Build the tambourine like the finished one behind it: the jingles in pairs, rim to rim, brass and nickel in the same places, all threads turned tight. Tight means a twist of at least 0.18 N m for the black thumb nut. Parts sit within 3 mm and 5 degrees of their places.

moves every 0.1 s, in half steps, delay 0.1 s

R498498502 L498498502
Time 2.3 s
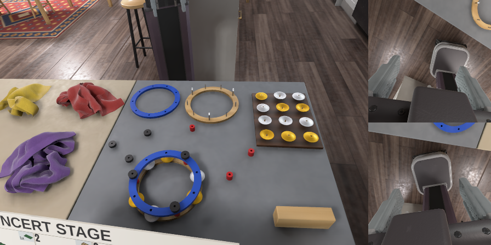C544 R478578476500600500402500481094e457458501 L562567468500600500402500482094e541458509

R498504502 L498504502
R498518502e500520498 L498518502e500520498
R498534502e500536500 L498534502e500536500
R498544502e500546498 L498544502e500544498
R500548502e503546495 L498546502e501546496
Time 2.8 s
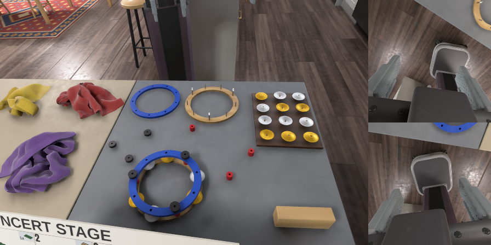C544 R478585476500600500402500481094e458465500 L562574468500600500402500482094e542465509

R500544502e502544498 L498542502e500544498
R498532502e495536503 L498530502e497538504
R498516502e493522507 L497516504e497524505
hold
hold
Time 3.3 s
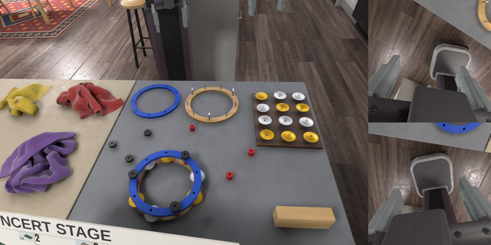C544 R478592476500600500402500481094e457473501 L562582468500600500402500482094e541473509

hold
hold
hold
B502502498
B509508493
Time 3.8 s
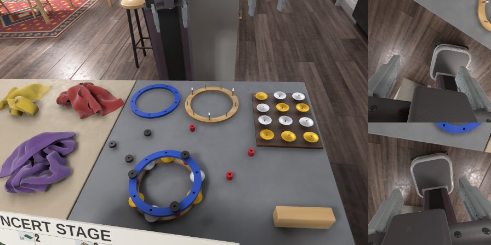C544 R478592476500600500402500482094e457473500 L562582468500600500402500482094e542473509

B517515487
B526523481
B533529475
B539534470
B544538466
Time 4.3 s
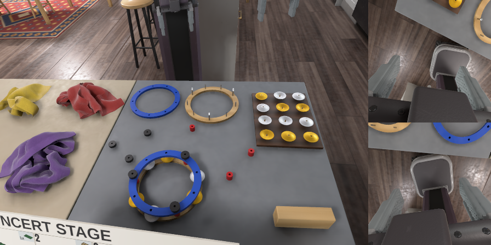C544 R486592463500600500401500490094e468473489 L570582448500600500401500490094e553473490

B547541464
B549542463
B549541463
B547540464
B543538467
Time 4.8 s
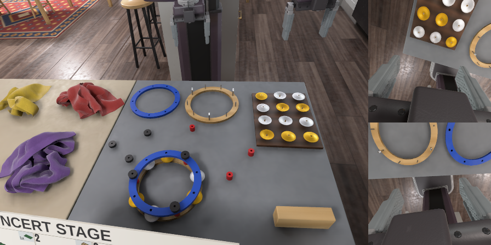C544 R499592438500600500400500504094e484473467 L579582411500600500400500504094e568473456

B539534470
B533528475
B525522481
B517515487
B509508493
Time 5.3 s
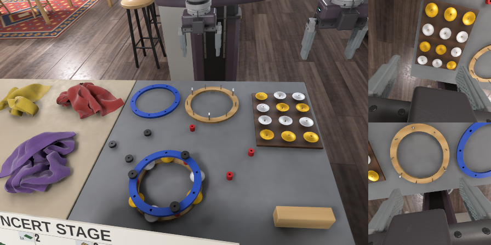C544 R504592421500600500401500512094e492472452 L582582388500600501401500512094e575472435

hold
hold
hold
hold
hold
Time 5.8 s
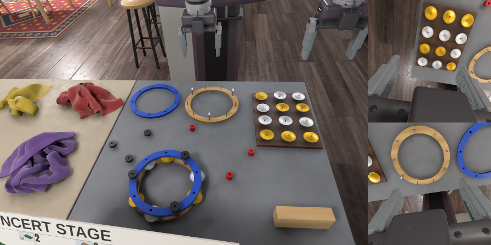C544 R504592422500600500401500513094e492473451 L582581388500600500401500513094e575473433

hold
hold
hold
R481504508500492500500 L495510513
R461512512500484500500 L493528523500500500460
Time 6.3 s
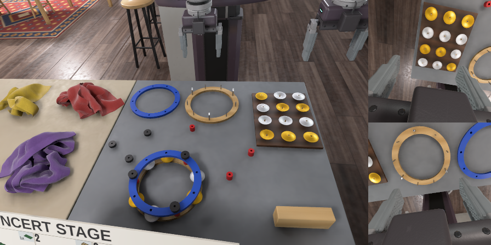C544 R503593422500600500401500510094e492473451 L582583388500600500401500513094e575473433

R436520521500480500500 L486550538500500500460
R417526528500480500500 L482566550500500500473
R407530531500482500500 L480574557
R405532531498480500500 L480576559
R405532531498480500500 L482576558
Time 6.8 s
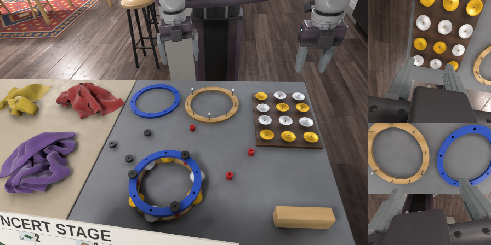C544 R481600428501600500400501491094e479476447 L578601401500600501401500513049e575480429

R405530533500480502500 L482576556498498500500
R405530533500482502500 L482576556
R411530530500482500500 L482576556
R430522522500480500500 L484574554e494566464
R451512514500482500500 L485572548
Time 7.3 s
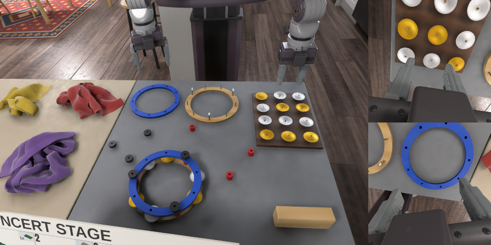C544 R458609436501600500404500473094e459482443 L574623416500600500401500512049e574496421

R475502507500488500500 L490560533
Re503504530 L496542517
R500498498e512504531 L501520506
Re513504529 L500504502
Re511504527
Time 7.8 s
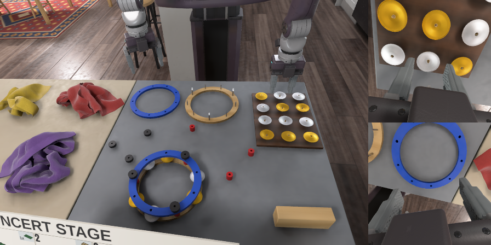C544 R455609437501600500405500468094e457483444 L572633420500600500401500512049e573506417

Re511506527
Re509506525 L500498502
Re509506525
Re509506525
Re509506525 L500498502
Re509506525
Re509506525
Re509506525 L500498502
Re509506525
hold
L500498502
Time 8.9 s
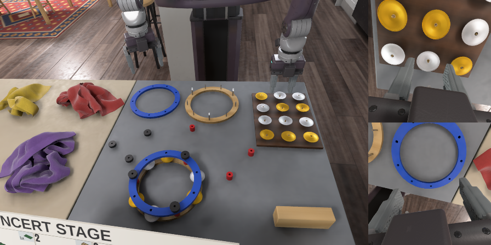C544 R455609437500600500405500468094e457483444 L572633420500600500401500512049e573506417

L500506502
L504520502
L504528502
L502524502
L500514502
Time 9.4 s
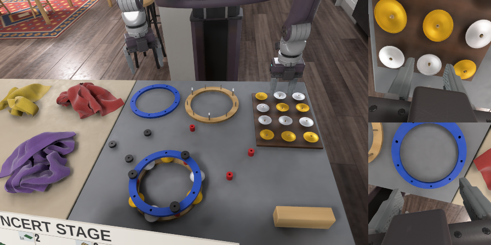C544 R455610437501600500405501468094e457483444 L573638420500600500401500512049e574512416

hold
hold
L500498502500500498488
hold
L500500500
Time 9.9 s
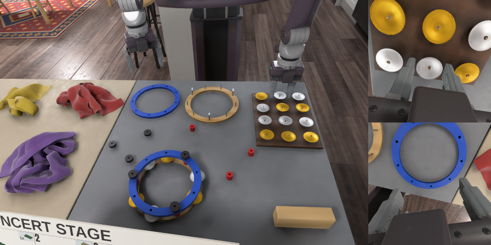C544 R455610437501600500405501468094e457483444 L573639420500600500401500512041e573512416

hold
L500500500500500500496
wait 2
L500486502
L500470502
L498450502
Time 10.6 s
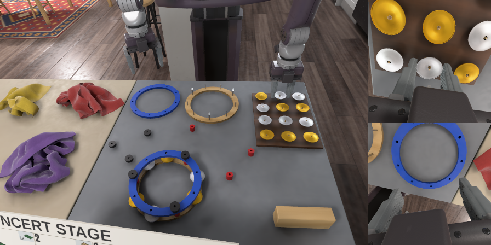C544 R455610437501600500405501468094e457483444 L573637420501600500401501512041e573509417

L492440505
L463446514
L430460524
L411478530
L403492533
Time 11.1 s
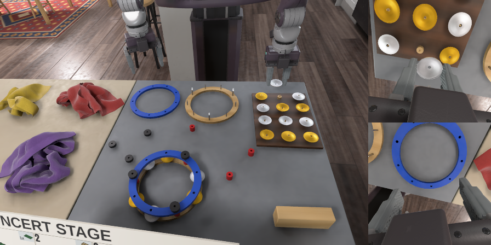C544 R455610437500600500405500468094e457483444 L562624424501600500401501512041e559497421

L401500535
R500498502 L403502535
L403502535
L401500533
L401500533
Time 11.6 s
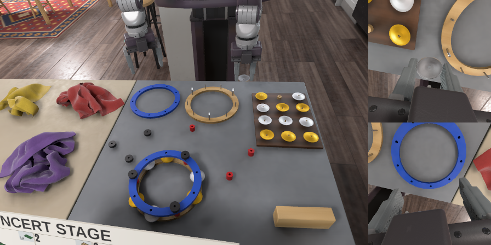C544 R455610437501600500405500468094e457483444 L536624433502600500401502512041e531498431

L403502533
L403502533
L409504530
L434512524500500502500
L461518512
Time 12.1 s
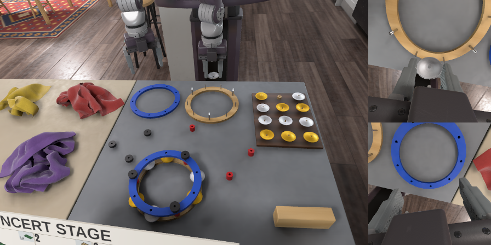C544 R454610437501600500405501468094e457483444 L510625441501600500401501512041e513499445

L483512506
hold
hold
L500514504
L499530506
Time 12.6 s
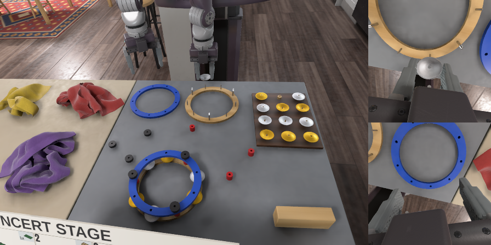C544 R454610437501600500405501468094e457483444 L506628443500600500401500512041e511503446

L498530504
L500524502
L504520502
L502516502
L502518502
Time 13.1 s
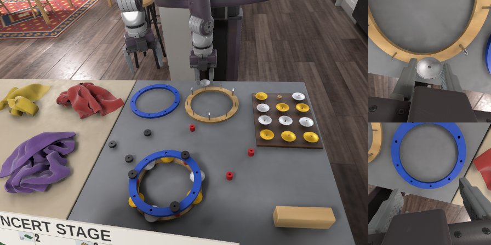C544 R454610437501600500405501468094e457483444 L506636443501600500401501512041e509509445

L500520500
L502520500
L502516502498500500510
L502508502498500500508
hold
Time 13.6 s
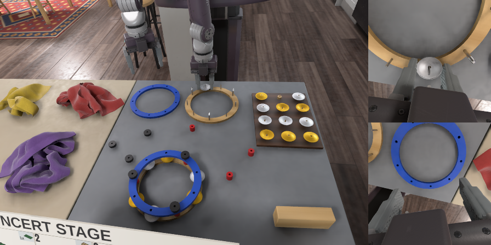C544 R454610437501600500405501468094e457483444 L506641443501600499401501512051e508514445

hold
hold
hold
hold
hold
hold
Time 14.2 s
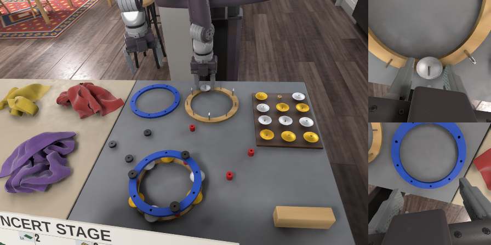C544 R454610437501600500405501468094e457483444 L506641443501600499401501512049e508514445

hold
L502484502
L502468502
L508452499
L520444496
L553456488
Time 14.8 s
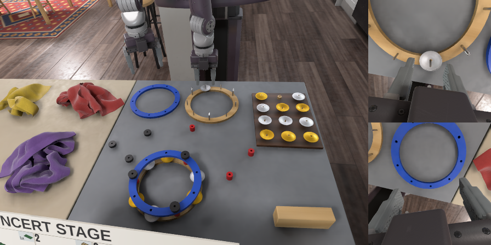C544 R454610437501600500405501468094e457483444 L508631442500600499401500512049e511505445

L586476478
L603490470
L607498470
L606500472
L606500474
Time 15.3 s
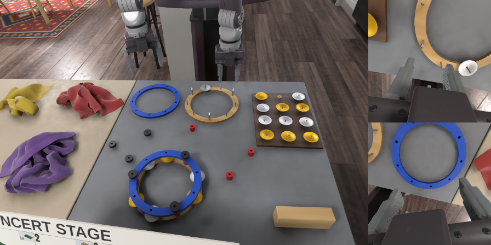C544 R454610437501600500405501468094e456483444 L534628434500600500401500512049e531502430

L606500474
L606500472
L608500472
L606500472
L606500472
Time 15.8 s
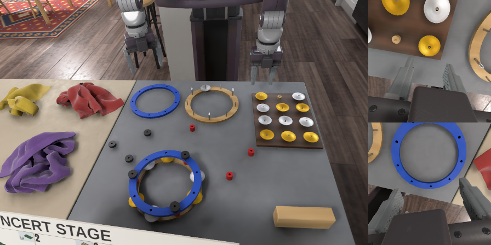C544 R455610437501600500405501468094e456483444 L562628426499600500401500512049e563502420

L605502470
L603506470
L596512473
L566522480
L535530492
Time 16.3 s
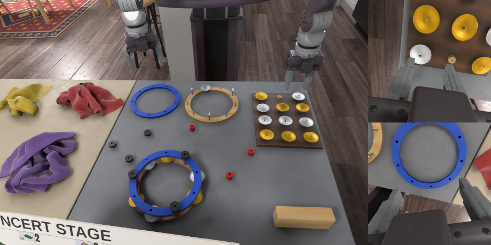C544 R455610437501600500405500468094e456483444 L587631419500600500401500512049e587504421

L514522496
hold
hold
hold
L498510502
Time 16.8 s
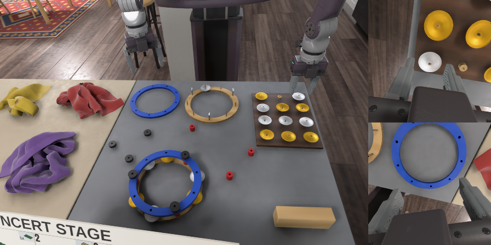C544 R455610437501600500405501468094e457483444 L589634418500600499401501512049e589507421

L498522502
L500524502
L500518500
L498510502
hold
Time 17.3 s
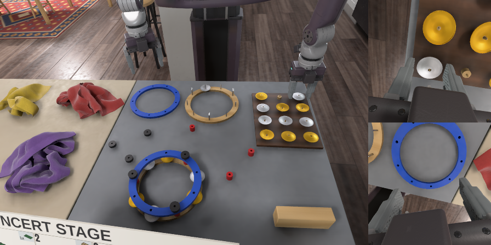C544 R455610437501600500405501468094e457483444 L589640418500600499401501512049e589513419

hold
L500498502500500500488
hold
hold
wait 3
L500486502
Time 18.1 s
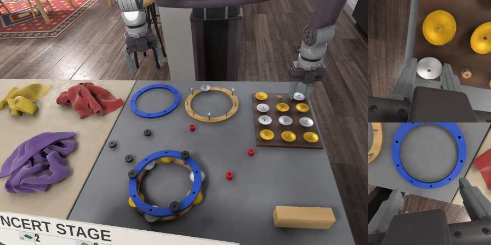C544 R455610437501600500405501468094e457483444 L589640418500600499401501512041e589513419

L500468502
L498448502
L491436505
L457446513
L422462523
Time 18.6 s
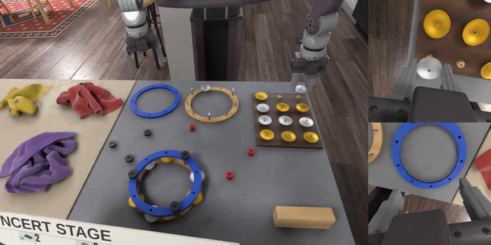C544 R455610437501600500405500468094e457483444 L587628419501600499401501512041e584500422

L403480529e413484492
L397494534e404498491
L395500534e395504498
L395502534e388506509
L395502534e388504521
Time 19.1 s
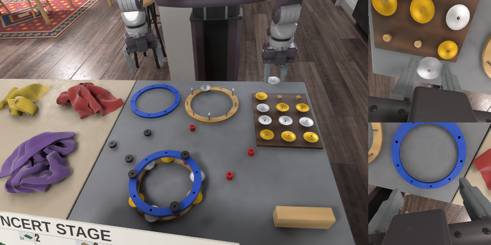C544 R455610437501600500405501468094e457483444 L560625427502600499401502512041e556498422

L395500532500500504500e389502531
L395500532e394500540
L395500532e401502547
L397500532e407500553
L397502532e416502558
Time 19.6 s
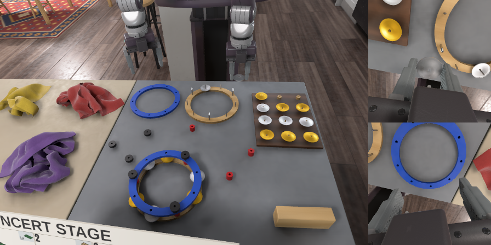C544 R454610437501600500405501468094e457483444 L531625435501600499401501512041e526498434

L397502532e426502559
L403502531e438504555
L426510524e454514537
L457518515
L480514504
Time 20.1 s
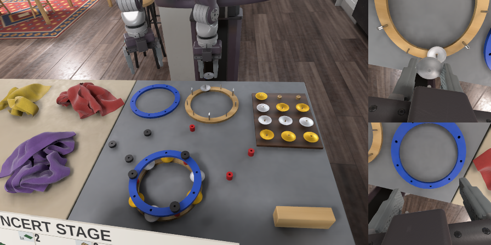C544 R454610437501600500405501468094e457483444 L507627443500600499401501512041e511501446

hold
hold
hold
L500514502
L502530502
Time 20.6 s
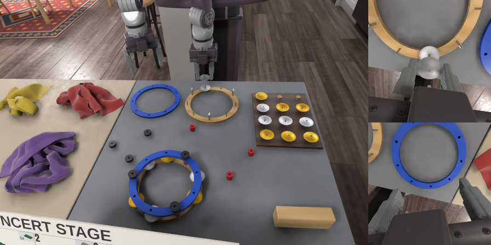C544 R454610437501600500405501468094e457483444 L506629443500600499401500512041e510503446

L502532502
L502526502
L502524502
L502522502
L502520502
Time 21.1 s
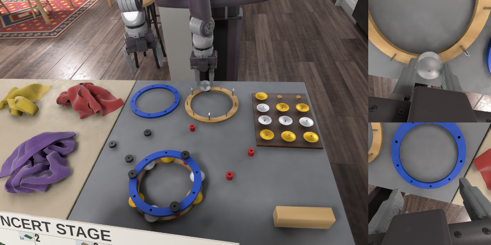C544 R454610437501600500405501468094e457483444 L506637443500600500401500512041e508511445

L500514502500500500510
L502506502500500500508
hold
hold
hold
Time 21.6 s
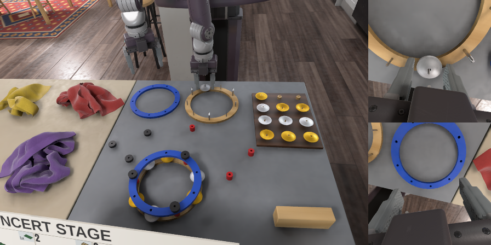C544 R454610437501600500405501468094e457483444 L506640443500600500401500512049e508513444

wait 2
L502486502
L502470500
L510454497
L523446489
L551460472
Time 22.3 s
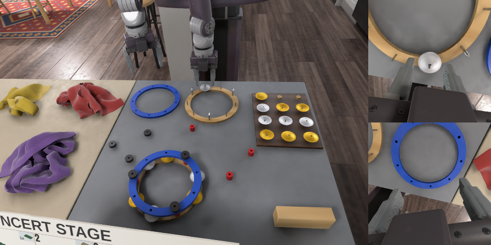C544 R454610437501600500405501468094e457483444 L507632442500600499401500512049e511504444

L578480457
L591494450
L595498447
L595500447
L595500447
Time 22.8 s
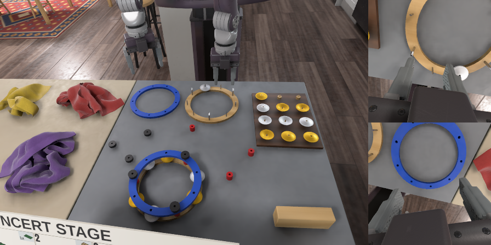C544 R454610437501600500405501468094e456483444 L529628429500600500401500512049e532501428

L595500447
L595500447
L595500447
L593502447
L591504448
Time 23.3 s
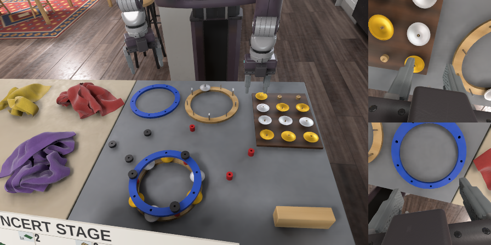C544 R455610437501600500405501468094e456483444 L554628414500600500401500512049e558502419

L585506450
L560518465
L536526480
L515518490
hold
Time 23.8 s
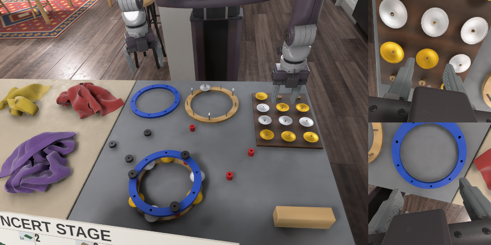C544 R455610437501600500405501468094e457483444 L571633404500600500401500512049e570507415

hold
hold
L500512502
L500526502
L500526502
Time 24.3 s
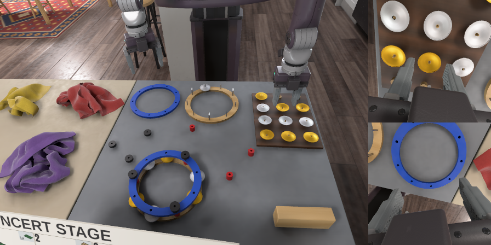C544 R455610437501600500405501468094e457483444 L571635404500600500401500512049e570510415

L500518502
L500508502
L500502502
hold
L500498502500500500488
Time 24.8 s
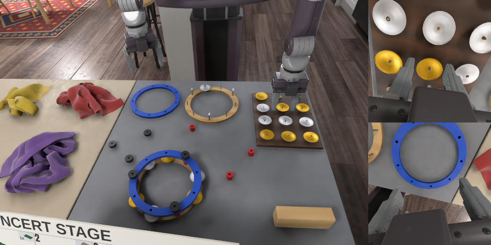C544 R455610437501600500405501468094e457483444 L571639404500600500401500512049e571513414

hold
hold
hold
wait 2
L500486502
L500470502
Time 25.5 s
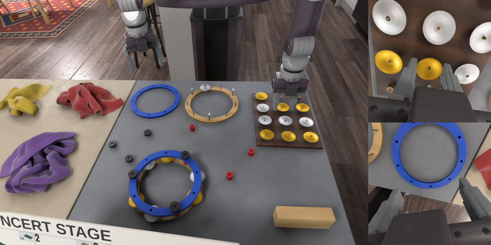C544 R455610437501600500405501468094e457483444 L571638404500600500401500512041e571512415

L498450502
L493438507
L467444526
L437462547
L418480560
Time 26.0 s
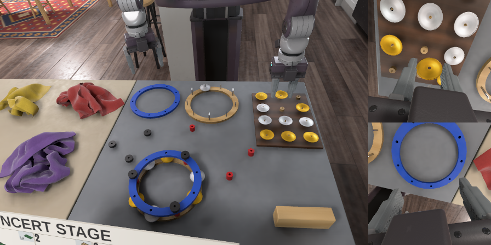C544 R455610437501600500405500468094e457483444 L564625409500600499401500512041e564499419

L413494566
L413500566
L413500564
L415500566
L415502566
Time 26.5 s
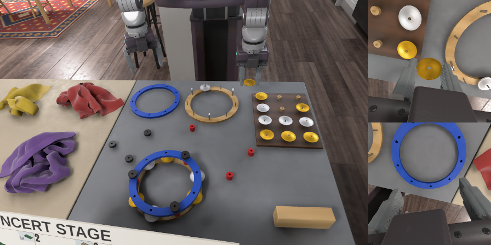C544 R455610437501600500405501468094e457483444 L540624427501600499401501511041e540498427

L415502564
L418502562
L441510547
L465518528
L485514512
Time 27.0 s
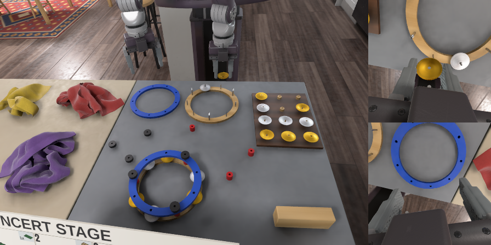C544 R454610437501600500405501468094e457483444 L522627440501600499401501512041e521500439

L498506504
hold
hold
L500514502
L502530500
